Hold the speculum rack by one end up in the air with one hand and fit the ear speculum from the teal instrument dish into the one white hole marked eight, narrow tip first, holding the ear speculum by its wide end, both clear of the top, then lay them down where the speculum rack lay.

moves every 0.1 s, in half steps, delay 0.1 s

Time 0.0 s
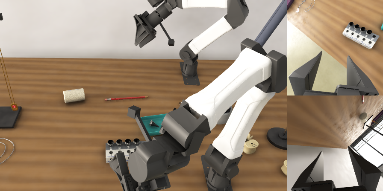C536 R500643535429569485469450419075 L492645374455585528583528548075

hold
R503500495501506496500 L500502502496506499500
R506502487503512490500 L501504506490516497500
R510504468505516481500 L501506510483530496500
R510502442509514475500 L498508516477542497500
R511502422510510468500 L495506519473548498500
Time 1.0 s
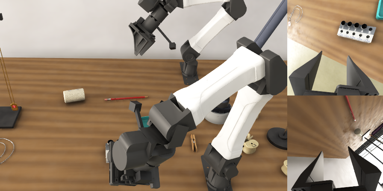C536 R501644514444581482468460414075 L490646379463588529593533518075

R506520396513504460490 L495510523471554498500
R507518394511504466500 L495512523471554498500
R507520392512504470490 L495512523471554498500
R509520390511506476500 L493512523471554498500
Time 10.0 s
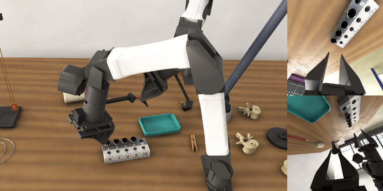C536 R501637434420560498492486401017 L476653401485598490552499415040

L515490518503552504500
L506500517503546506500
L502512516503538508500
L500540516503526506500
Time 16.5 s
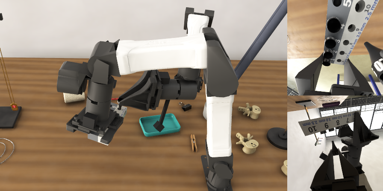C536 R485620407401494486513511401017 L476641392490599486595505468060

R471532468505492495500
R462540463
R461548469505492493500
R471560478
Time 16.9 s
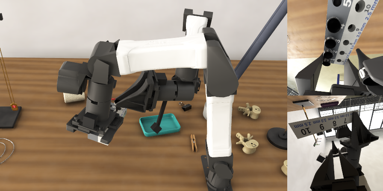C536 R482621404401494485514510402017 L476641392490599486595505468060

R480568489
R490564489504494497500
R495558491
hold
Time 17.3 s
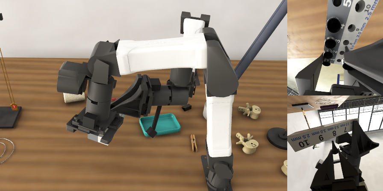C536 R479625403401496484515511402017 L476641392490599486595505468060

R495544495502496498500
hold
R495534495
hold
hold
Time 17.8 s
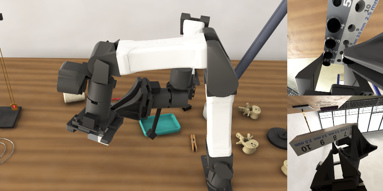C536 R479627403401496484516512402017 L476641392490599486595505468060

R495542497
R494550497
R494558499
R494562497
R494564497
R494562497
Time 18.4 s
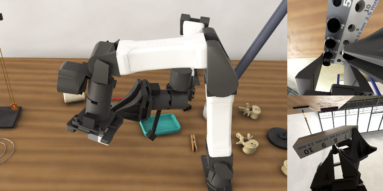C536 R480629403401496483516512402017 L476641392490599486595505468060

R494558499
R494556499
R494554499
R494554499 L509484495501496504500
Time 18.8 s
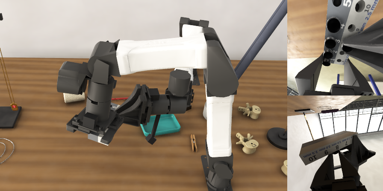C536 R479633404401497483516513402017 L476641391490599486595505468060

R494556501502496498500
R494556501
R494556501508498497500
hold
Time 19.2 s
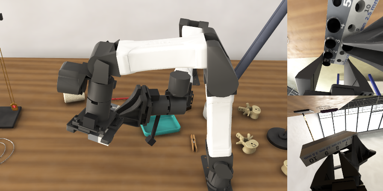C536 R479633403402495483517510402017 L476641391490598486595505468060

hold
R496540501506498497500
R498526500504498497526
R498522500
hold
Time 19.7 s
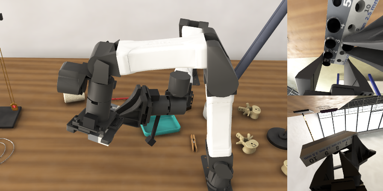C536 R479633403402495483517509402031 L476641391490598485595505468060

hold
R502518500504500499500
R513496508500502500500 L506486499
R530472514498504502500 L504488499503498504500
R545464518500504500500 L500490502503502504500
R557458516502502500500 L494494503503506504500
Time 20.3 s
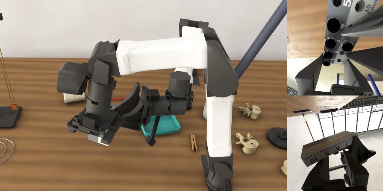C536 R481634404402496483517510402043 L476641391490598485595505468060

R563450515505494495500 L481502507503518504500
R557452518513488490500 L465512511501532504500
R545462532518484485500 L442524516501546504500
R534472542522482481500 L418538522501556504500
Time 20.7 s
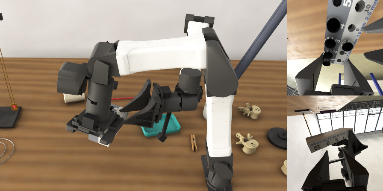C536 R489631404402498479520513403043 L476642391491598486593503462060

R530484544525478476500 L401546528501564506500
R529494546527476474500 L400550534503568506500
R525500549527474474500 L413546539503570508500
R522506555527476474500 L429542540503568508500
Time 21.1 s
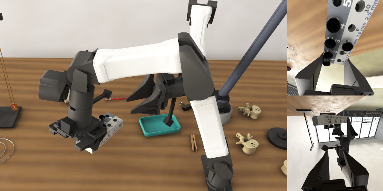C536 R492626410404507472529520406043 L465649393489598486580501441060

R517510560527476474500 L451536539501568508500
R509510563527478474500 L471530540501566508500
R507510566527478476500 L494528541501566508500
R505510564527478476500 L516528540501566506500
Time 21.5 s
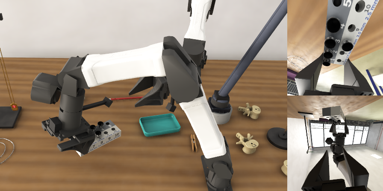C536 R493626418408519465539527412043 L460655397484598488561500420060

R505514564525478476500 L547534536500566502500
R503516564525478476500 L571522532500566500500
R503518564527478476500 L575500530501562506500
R501516564527476476500 L567486531504560512500
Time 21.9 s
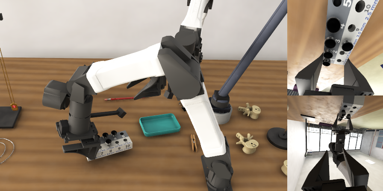C536 R492626426413530461548531418043 L468664400488599490536495407060

R501510564527476476500 L559492530506550513500
R501504564525476478500 L550508525505540509500
R502498558522480481500 L537524519
R505494550518482483500 L520530513505516503500
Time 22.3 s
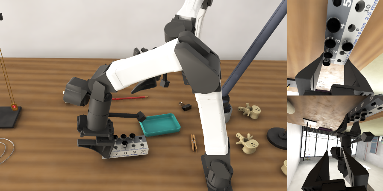C536 R490626433419541458556533424043 L479665403485599493516495401060

R507490535 L506528511
R506484525509488493500 L496522513505506505500
R504476516 L497522510505506503500
R503468508500492500500 L501526510
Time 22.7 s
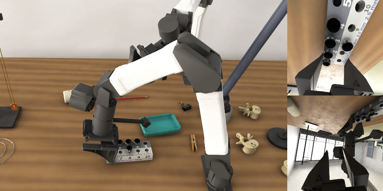C536 R489627438423548457561534429043 L481670403485599493512495401060

L507526507504504497500
hold
hold
hold
L500500500500500500500
hold
hold
hold
L500500500
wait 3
L500500500500500500500
hold
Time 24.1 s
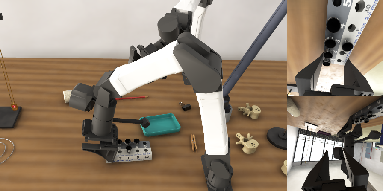C536 R489627438424549457562534430043 L481670403485599493512495401060

hold
hold
hold
L500500500500500500515
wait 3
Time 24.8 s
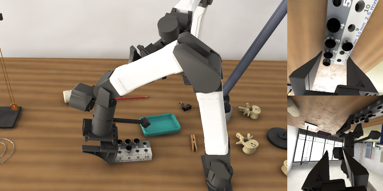C536 R489627438424549457562534430043 L481670403485599493512495401075

L504488501502502498500
L509462507
L515434508
L517406508502500498500
L511382507
L507372507503498506500
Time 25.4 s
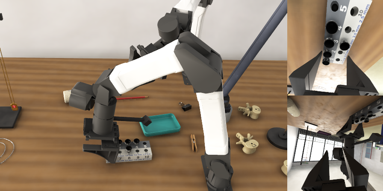C536 R489627438424549457562534430043 L483667403488599492512494401075

L505378507503498506500
L503398508503498506500
L505422507503500506500
L507446507
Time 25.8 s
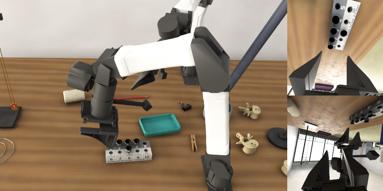C536 R489627438424549457562534430043 L481652403484598494512496401075

hold
hold
hold
hold
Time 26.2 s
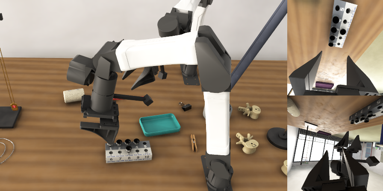C536 R489627438424549457562534430043 L482648403485599493512495401075

hold
hold
hold
hold
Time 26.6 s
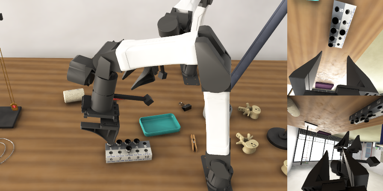C536 R489627438424549457562534430043 L482648403485599493512495401075

hold
hold
hold
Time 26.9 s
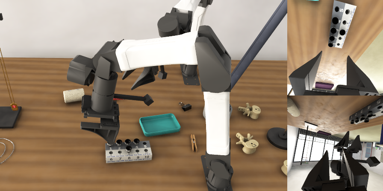C536 R489627438424549457562534430043 L482648403485599493512495401075

hold
hold
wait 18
R501468504
done
